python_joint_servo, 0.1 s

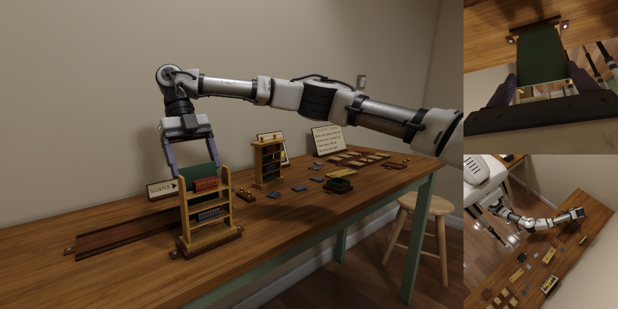R joints -2 105 -90 57 -50 112 68, 683 340 987, -50 0 -87, -2 -100 1, 89. Torso joints 552. Base. Camera 222 537 1142, 82 -52 -25, -54 -84 -4
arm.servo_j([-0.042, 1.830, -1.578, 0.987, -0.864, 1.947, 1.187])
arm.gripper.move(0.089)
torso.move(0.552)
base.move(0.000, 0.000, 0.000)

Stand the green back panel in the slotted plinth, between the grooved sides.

arm.servo_j([-0.012, 1.829, -1.565, 1.052, -0.853, 1.916, 1.214])
arm.gripper.move(0.079)
